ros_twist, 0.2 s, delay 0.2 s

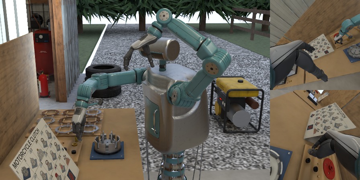R 562 108 126, 0 0 -100, 61 79 0, 0, tips 15 37 124, 16 59 126, 7 45 62. L 325 306 496, 0 0 -100, -100 0 0, 96, tips 15 12 123, 21 -106 124, 4 -106 125. Base. Camera 777 1563 776, -31 -91 -28, -95 33 0

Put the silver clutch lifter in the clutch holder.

right_twist: {linear: {x: -0.198, y: -0.053, z: 0.037}, angular: {x: -0.02, y: 0.00, z: 0.65}}
right_gripper: {position: 0.000}
right_thumb: {thumb_x: 0.000, thumb_y: 0.000, thumb_z: 0.000}
right_index: {index_x: 0.000, index_y: 0.000, index_z: 0.000}
right_middle: {middle_x: 0.000, middle_y: 0.000, middle_z: 0.000}
left_twist: {linear: {x: 0.000, y: 0.000, z: 0.000}, angular: {x: 0.00, y: 0.00, z: 0.00}}
left_gripper: {position: 0.096}
left_thumb: {thumb_x: 0.000, thumb_y: 0.000, thumb_z: 0.000}
left_index: {index_x: 0.000, index_y: 0.000, index_z: 0.000}
left_middle: {middle_x: 0.000, middle_y: 0.000, middle_z: 0.000}
cmd_vel: {linear: {x: 0.000, y: 0.000}, angular: {z: 0.00}}
